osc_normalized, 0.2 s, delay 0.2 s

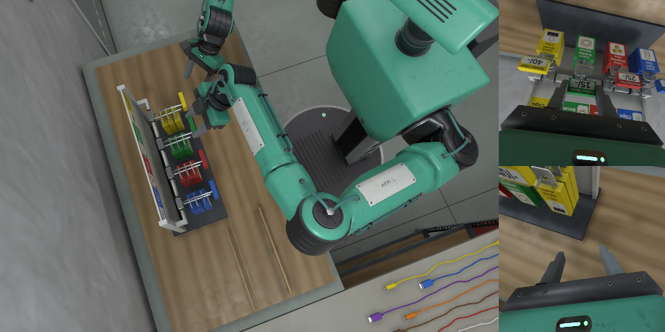R 508 -291 1013, 53 24 -81, 39 -92 -1, 62. L 575 -115 1138, 61 -6 -79, 10 100 0, 48. Base. Camera 596 251 2051, -11 -21 -97, -90 44 1

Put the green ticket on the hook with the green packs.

[0.000, 0.000, 0.000, 0.000, 0.000, 0.000, -0.12, 0.000, -0.003, -0.002, -0.002, -0.008, 0.001, 0.22, 0.000, 0.000, 0.000]
